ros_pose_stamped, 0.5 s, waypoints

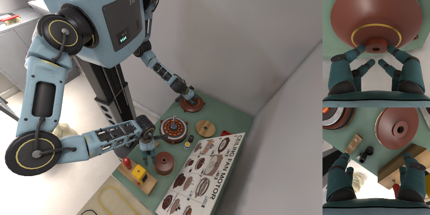R 290 -237 890, 0 0 -100, 56 -83 0, 112, tips 19 -66 131, 19 66 131, -19 66 131, -19 -65 131. L 377 228 830, 41 47 -78, -76 64 -1, 45, tips 18 31 131, 19 -31 131, -19 -10 131, -19 12 131. Base. Camera 475 -452 1583, -28 54 -79, 90 43 -2
right_pose: {position: {x: 0.2896, y: -0.2367, z: 0.8905}, orientation: {x: -0.957, y: -0.291, z: 0.001, w: 0.002}}
right_gripper: {position: 0.1117}
right_thumb: {thumb_x: 0.0190, thumb_y: -0.0658, thumb_z: 0.1310}
right_index: {index_x: 0.0186, index_y: 0.0656, index_z: 0.1310}
right_middle: {middle_x: -0.0186, middle_y: 0.0660, middle_z: 0.1312}
right_ring: {ring_x: -0.0186, ring_y: -0.0654, ring_z: 0.1314}
left_pose: {position: {x: 0.3767, y: 0.2275, z: 0.8296}, orientation: {x: -0.398, y: 0.856, z: 0.137, w: 0.301}}
left_gripper: {position: 0.0454}
left_thumb: {thumb_x: 0.0183, thumb_y: 0.0306, thumb_z: 0.1308}
left_index: {index_x: 0.0186, index_y: -0.0311, index_z: 0.1307}
left_middle: {middle_x: -0.0186, middle_y: -0.0099, middle_z: 0.1311}
left_ring: {ring_x: -0.0186, ring_y: 0.0123, ring_z: 0.1308}
base: {forward: 0.0000, left: 0.0000, turn_left: 0.000}

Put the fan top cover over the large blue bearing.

right_pose: {position: {x: 0.2896, y: -0.2369, z: 0.8905}, orientation: {x: -0.957, y: -0.291, z: 0.001, w: 0.003}}
right_gripper: {position: 0.1113}
right_thumb: {thumb_x: 0.0190, thumb_y: -0.0660, thumb_z: 0.1309}
right_index: {index_x: 0.0186, index_y: 0.0655, index_z: 0.1311}
right_middle: {middle_x: -0.0186, middle_y: 0.0657, middle_z: 0.1313}
right_ring: {ring_x: -0.0186, ring_y: -0.0657, ring_z: 0.1314}
left_pose: {position: {x: 0.3768, y: 0.2275, z: 0.8296}, orientation: {x: -0.398, y: 0.856, z: 0.137, w: 0.301}}
left_gripper: {position: 0.0423}
left_thumb: {thumb_x: 0.0188, thumb_y: 0.0302, thumb_z: 0.1308}
left_index: {index_x: 0.0186, index_y: -0.0312, index_z: 0.1309}
left_middle: {middle_x: -0.0186, middle_y: -0.0044, middle_z: 0.1311}
left_ring: {ring_x: -0.0186, ring_y: 0.0048, ring_z: 0.1308}
base: {forward: 0.0000, left: 0.0001, turn_left: 0.000}
